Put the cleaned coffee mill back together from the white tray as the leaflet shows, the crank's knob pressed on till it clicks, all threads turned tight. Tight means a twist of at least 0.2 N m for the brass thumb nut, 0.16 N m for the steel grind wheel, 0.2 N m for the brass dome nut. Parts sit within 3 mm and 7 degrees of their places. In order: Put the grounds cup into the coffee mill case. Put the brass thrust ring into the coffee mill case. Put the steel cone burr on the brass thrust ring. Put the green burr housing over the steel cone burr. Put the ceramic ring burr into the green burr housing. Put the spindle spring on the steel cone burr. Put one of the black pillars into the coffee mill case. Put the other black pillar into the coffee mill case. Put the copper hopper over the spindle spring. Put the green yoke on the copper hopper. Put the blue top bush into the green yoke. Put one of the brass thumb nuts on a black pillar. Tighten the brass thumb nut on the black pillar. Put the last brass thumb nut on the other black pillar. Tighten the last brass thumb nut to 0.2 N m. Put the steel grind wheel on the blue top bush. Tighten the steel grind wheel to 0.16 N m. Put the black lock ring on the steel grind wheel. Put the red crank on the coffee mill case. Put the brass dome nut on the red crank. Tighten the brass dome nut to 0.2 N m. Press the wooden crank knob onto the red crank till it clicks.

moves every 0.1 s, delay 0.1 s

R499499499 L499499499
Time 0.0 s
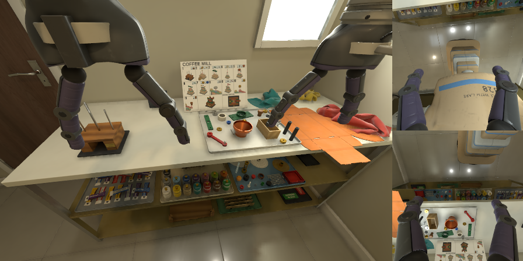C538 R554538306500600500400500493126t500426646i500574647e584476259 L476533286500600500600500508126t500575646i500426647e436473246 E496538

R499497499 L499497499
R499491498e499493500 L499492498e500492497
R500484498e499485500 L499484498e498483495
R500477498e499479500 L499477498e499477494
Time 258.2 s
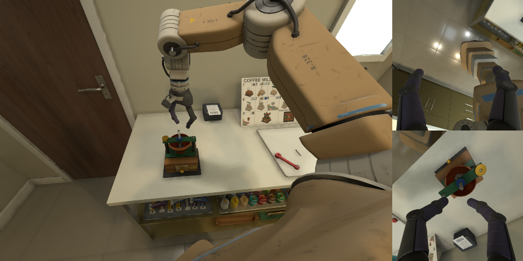C542 R490587358499600500417500556035t500474646i500526647e534506331 L396539245500600500581500559126t500575646i500426647e412474190 E464542

R566508513500511499500
R564508512500510499500e551506504
R564508512500510500500e549507500
R562508512500510500500
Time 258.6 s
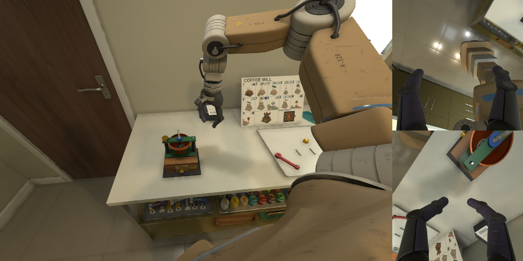C542 R517591364500600500427499568035t500474646i500526647e559509335 L396539245500600500581500559126t500575646i500426647e412474190 E464542

R551506510500508499500
R536504507500505499500
R518501503
R505499500500501499500
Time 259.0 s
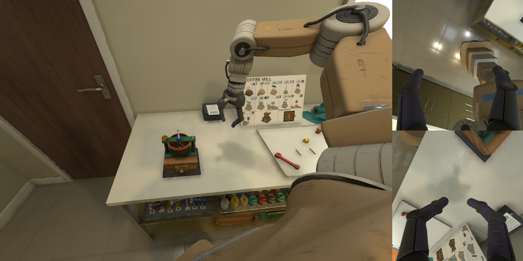C542 R536594368499600500434500575035t500474646i500526647e575512334 L395538245500600500581500559126t500575646i500426647e412474190 E464542

R500498498
hold
hold
B498498501
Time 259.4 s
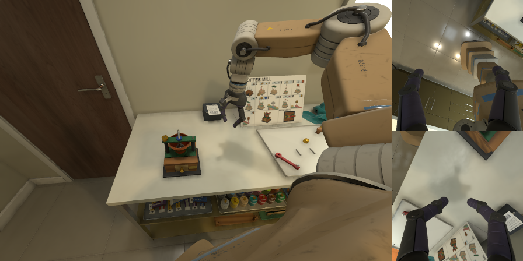C542 R536594368500600500435500576035t500474646i500526647e576513334 L395538245500600500581500559126t500575646i500426647e412474190 E464542

B495494502
B491489504
B487484506
B483479508
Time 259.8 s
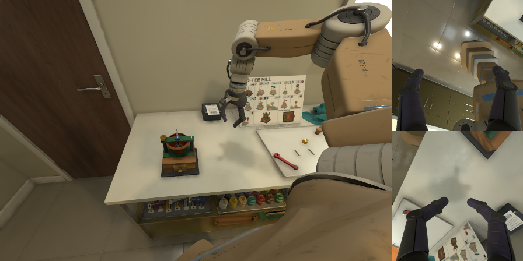C542 R537594368500600500435500576035t500474646i500526647e576513334 L396539245500600500581500559126t500575646i500426647e412474190 E464542

B480475509
B476470510
B474467511
B470463513
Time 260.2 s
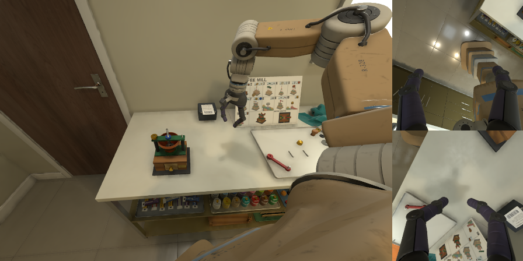C542 R537594368500600500435500576035t500474646i500526647e575513334 L396538245500600500581500559126t500575646i500426647e410474191 E464542

R501499499 B468460514
B465457515
B464455516
B463453517
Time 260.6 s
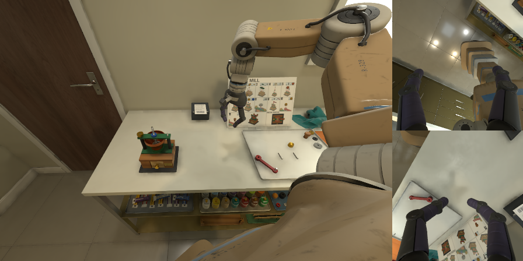C542 R536594368500600500435500576035t500474646i500526647e574513334 L396538245500600500581500559126t500575646i500426647e409474191 E464542

B462452517
B460450518
B459448518
B460449518
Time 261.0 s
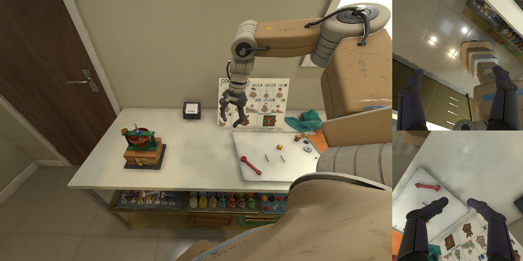C542 R536594368500600500434500576035t500474646i500526647e574513334 L396539245500600500581500559126t500575646i500426647e409474191 E464542

B461451517
B461452517
B462453516
B463454516
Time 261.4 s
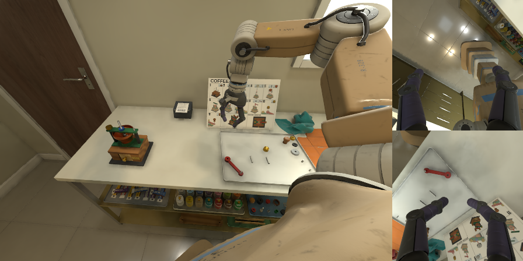C542 R536594368500600500435500576035t500474646i500526647e573513334 L395538245500600500581500559126t500575646i500426647e409474191 E464542

B465456515
B466457515
B470462514
B472465513
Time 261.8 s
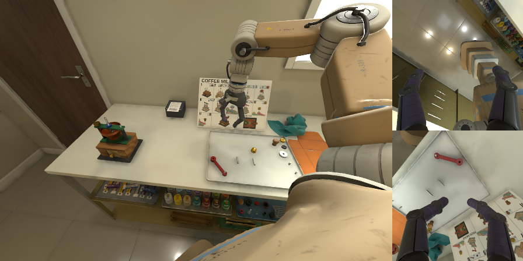C542 R536594368500600500435500576035t500474646i500526647e574513334 L395538245500600500581500559126t500575646i500426647e409474191 E464542

B476469511
B479473509
B482478508
B485482506
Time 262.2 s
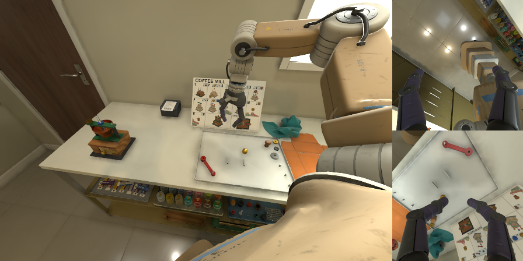C542 R536594368500600500435500576035t500474646i500526647e574513334 L395538245500600500581500559126t500575646i500426647e410474191 E464542

B489486505
B493491503
hold
hold
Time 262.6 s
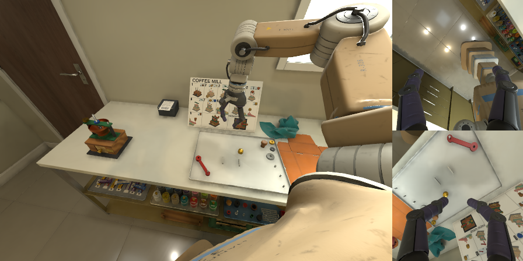C542 R536594368500600500435500576035t500474646i500526647e575513334 L395538245500600500581500559126t500575646i500426647e411474191 E464542

hold
hold
hold
hold
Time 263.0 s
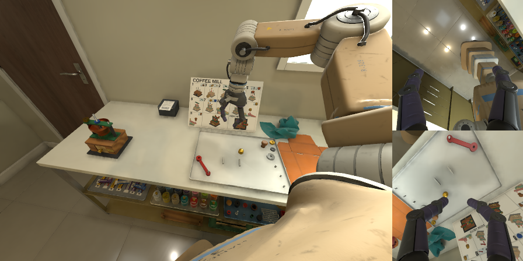C542 R536594368500600500434500576035t500474646i500526647e576513334 L396538245500600500581500559126t500575646i500426647e412474190 E464542

hold
hold
R513506502500502500500t500502500i500497500
R528514506500505500500t500506498i500492498
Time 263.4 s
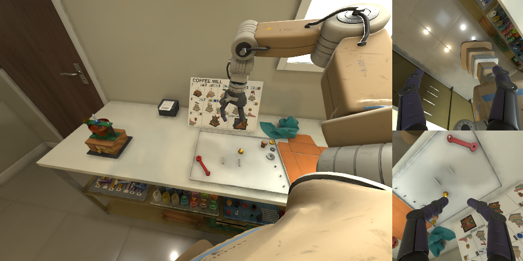C542 R536594368500600500435500576035t500474646i500526647e576513334 L395538245500600500581500559126t500575646i500426647e412474190 E464542

R543523509500508500500t500502500i500497500
R551527511501509500500
R555530513501510500500
R555530513501510500500
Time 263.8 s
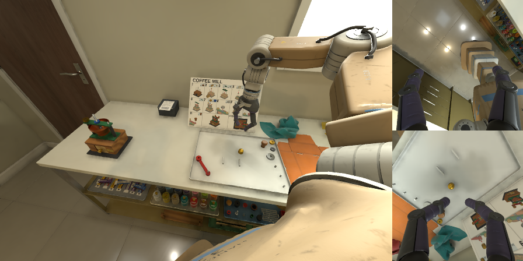C542 R555604373500600500444500583028t500477646i500522646e586520333 L395538245500600500581500559126t500575646i500426647e412474190 E464542

R554530512500509499500
R553529512501509499500e512524498
R553529511501508499500e511526498
R555530511501508499500e504526501
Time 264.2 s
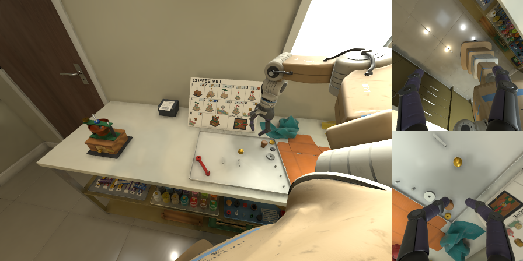C542 R577618378500600499455500590029t500477646i500522647e594530331 L395538245500600500581500559126t500575646i500426647e412474190 E464542

R553529511501508499500e497522505
R550527511501508500500e487524508
R542522509501506500500
R530517506501505499500
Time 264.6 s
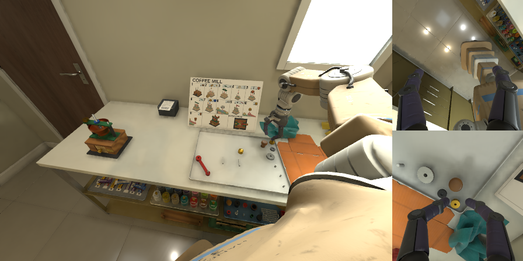C542 R599630383499600499466501594029t500477646i500522647e593540332 L395538245500600500581500559126t500575646i500426647e412474190 E464542

R516508503
hold
hold
hold
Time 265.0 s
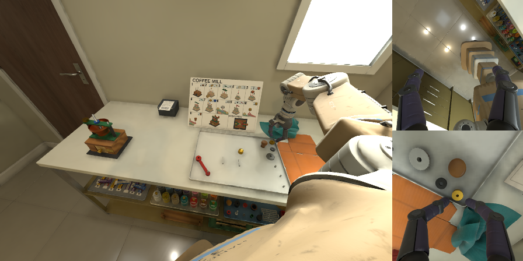C542 R606634385500600500469500595029t500477646i500522647e588545335 L395538245500600500581500559126t500575646i500426647e412474190 E464542

hold
hold
R498498498
R497497497 L500499498
R497497497
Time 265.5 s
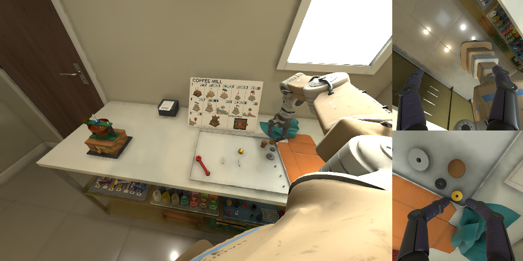C542 R605634385501600500469500595029t500477646i500522647e588545335 L395538245500600500581500559126t500575646i500426647e412474190 E464542

hold
hold
R500504497t500498500i500502500
R501509497500501501500
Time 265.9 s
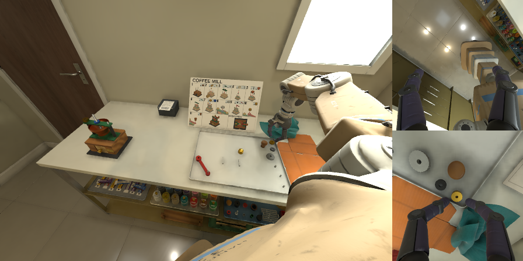C542 R605634385500600500469500595029t500477646i500522647e589545335 L395538245500600500581500559126t500575646i500426647e412474190 E464542

R501511497
R501509498
R499506498
R499504498
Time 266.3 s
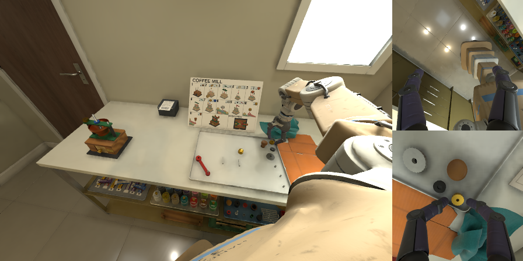C542 R605639384500600500470500595032t500475646i500524647e588548335 L395538245500600500581500559126t500575646i500426647e412474190 E464542

R500504498
R500504498
R500502498
hold
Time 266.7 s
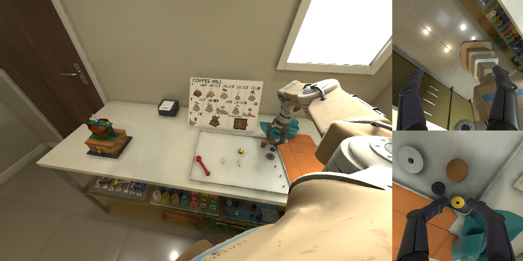C542 R605641384500600500470500595033t500475646i500524647e587550335 L395538245500600500581500559126t500575646i500426647e412474190 E464542

hold
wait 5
R501498498
R502499498
hold
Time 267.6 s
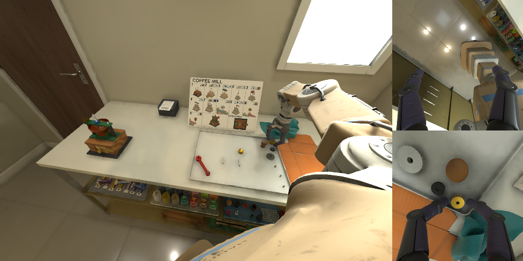C542 R606641384499600500470500595033t500475646i500524647e587550335 L395538245500600500581500559126t500575646i500426647e412474190 E464542

hold
hold
Rt500506500i500495500
hold
Rt500506500i500495500
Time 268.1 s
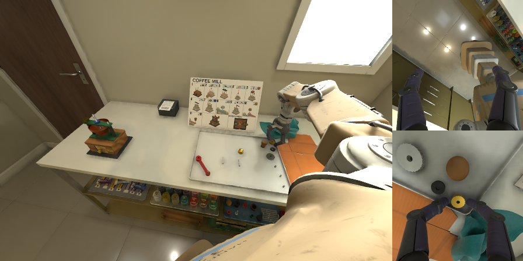C542 R606642384500600500470500595031t500476646i500523647e587551335 L395538245500600500581500559126t500575646i500426647e412474190 E464542

Rt500505500i500495500
Rt500505498i500493498
Rt500512495i500482493
Rt500519491i500472486
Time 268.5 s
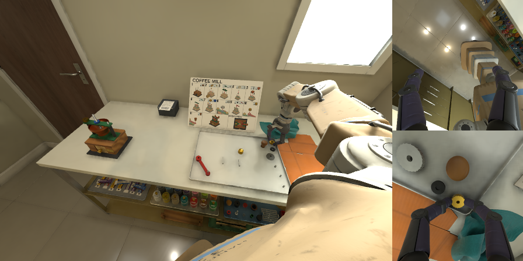C542 R606642384500600500470500595021t500482647i500519647e587551335 L395538245500600500581500559126t500575646i500426647e412474190 E464542

Rt500520491i500470485
R499495498t500521491i500470485
R499491498
R498482498
